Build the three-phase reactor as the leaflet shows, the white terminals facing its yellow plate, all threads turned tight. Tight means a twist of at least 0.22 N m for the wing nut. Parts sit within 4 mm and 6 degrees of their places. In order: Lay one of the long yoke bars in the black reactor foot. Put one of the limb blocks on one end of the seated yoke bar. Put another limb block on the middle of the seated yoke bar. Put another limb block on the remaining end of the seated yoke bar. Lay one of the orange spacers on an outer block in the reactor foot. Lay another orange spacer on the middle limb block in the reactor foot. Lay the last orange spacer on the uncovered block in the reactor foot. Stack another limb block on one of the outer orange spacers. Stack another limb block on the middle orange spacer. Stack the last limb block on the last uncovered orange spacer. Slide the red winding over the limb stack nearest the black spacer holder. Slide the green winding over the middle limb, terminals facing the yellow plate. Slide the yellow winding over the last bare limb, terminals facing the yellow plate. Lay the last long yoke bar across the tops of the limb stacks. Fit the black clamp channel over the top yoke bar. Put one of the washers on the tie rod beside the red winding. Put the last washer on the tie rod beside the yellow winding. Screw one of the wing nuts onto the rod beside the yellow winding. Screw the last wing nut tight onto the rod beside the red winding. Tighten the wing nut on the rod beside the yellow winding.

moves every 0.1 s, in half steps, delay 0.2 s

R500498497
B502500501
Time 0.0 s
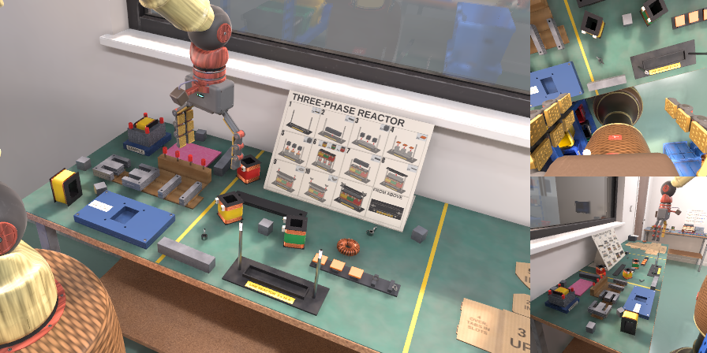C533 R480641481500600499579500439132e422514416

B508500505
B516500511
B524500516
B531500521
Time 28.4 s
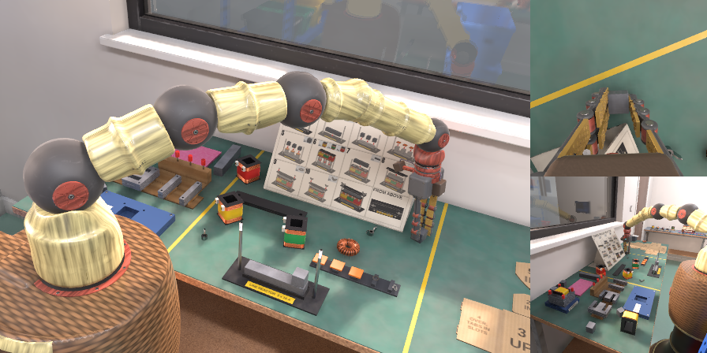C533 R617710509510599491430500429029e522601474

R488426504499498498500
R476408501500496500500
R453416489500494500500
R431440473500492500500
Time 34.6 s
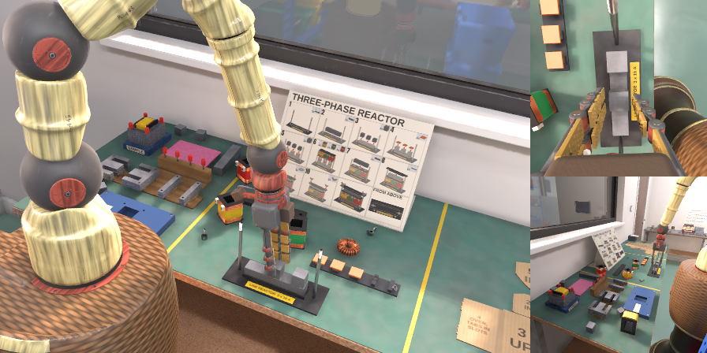C533 R518697463512599494458499409042e470534449

R474390515
R455408530501500504500
R434432549
R417466563501500504500
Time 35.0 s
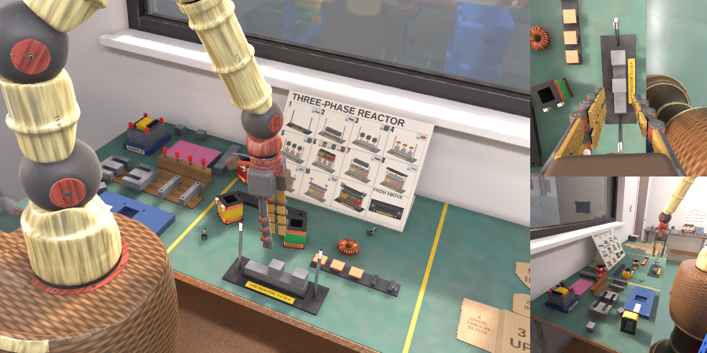C533 R515676465513599494458500409042e454521442

R409494569501498504500
R406512572
R409518572501498504500
R408520570504498505500
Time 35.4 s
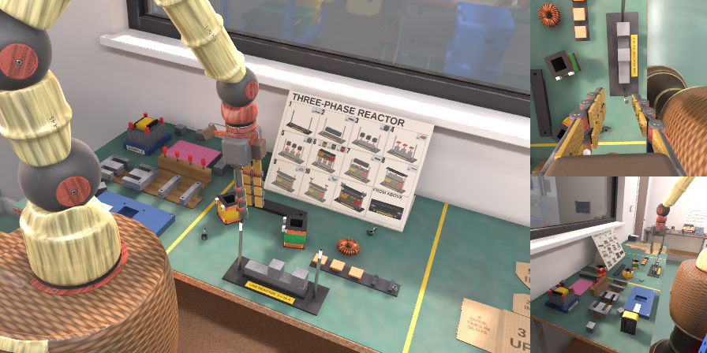C533 R499668477511599494459499409042e442517441

R408520570
R406518569504500505500
R408518570502500506503
R408520570
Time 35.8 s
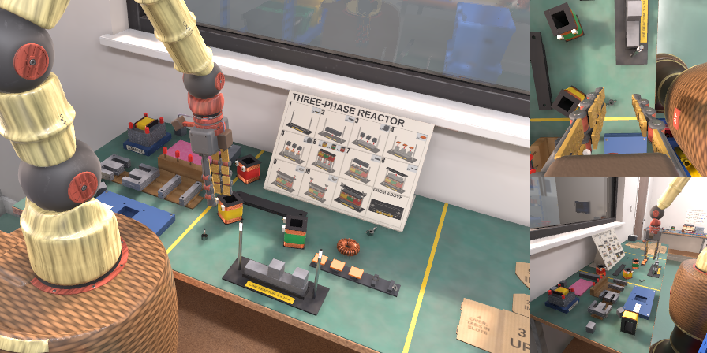C533 R481672492510599495459499409042e438518447

R409520572504498505500
R408520570505498506500
R408518570
R408518567504500505500
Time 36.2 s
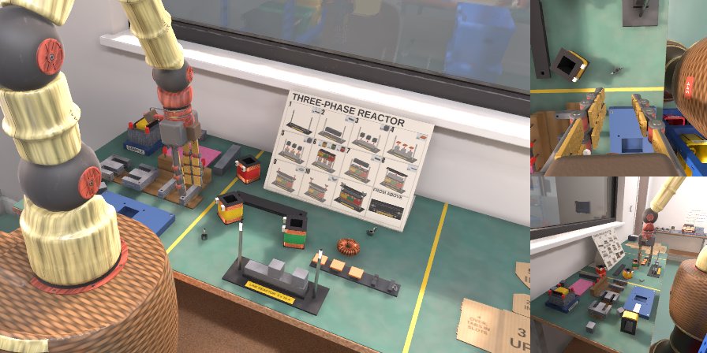C533 R462676507509599495460499408043e435521456

R409518569504498505500
R410518571
R410518571502500506500
R408518570502500506500
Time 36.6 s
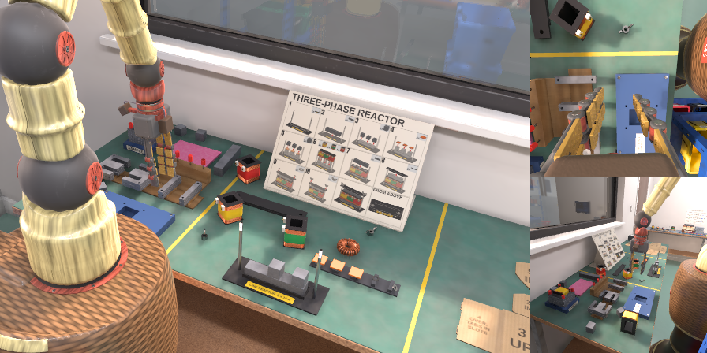C533 R444680522507600496461500408045e429524466

R409518569
R409518569504498505500
R409518569
R409518569504500505500
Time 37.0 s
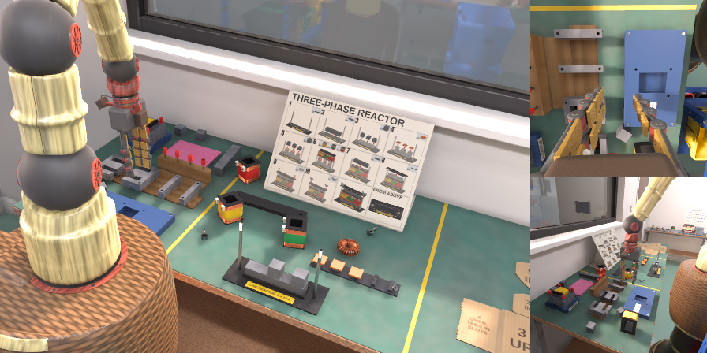C533 R425685537506600497461499408045e422530478

R409518569504500505500
R409518569504498505500
R409518569504498505503
R409518569
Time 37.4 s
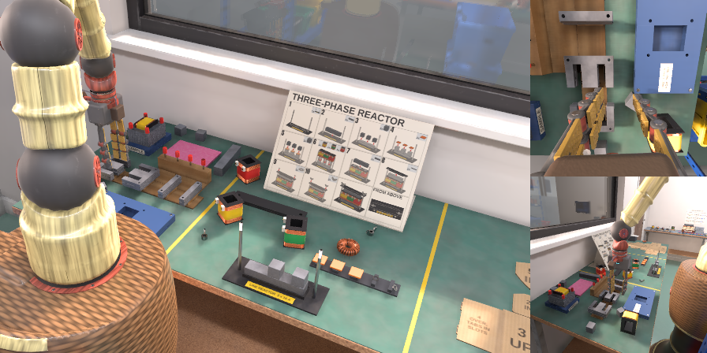C533 R406689552504600498461500408045e413537489

R411518568
R414518568502500503500
R419518562502498506500
R441518544
